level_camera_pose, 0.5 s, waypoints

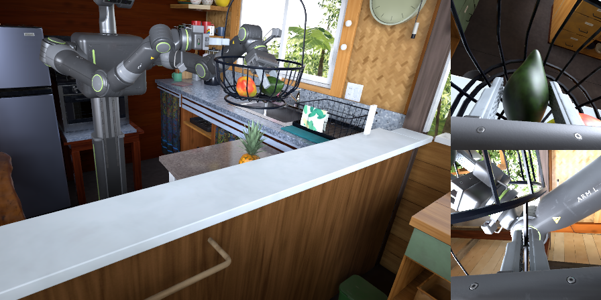R 1 51 1050, 93 0 36, -36 0 93, 7. L 162 169 960, 36 68 -63, -73 -21 -65, 55. Camera 1527, 2 39 92, 100 -6 0
R500513513593500536464500593007 L540542490536568437427479435055

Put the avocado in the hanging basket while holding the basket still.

R500513513593500536464501593005 L541545489536568436427478435072
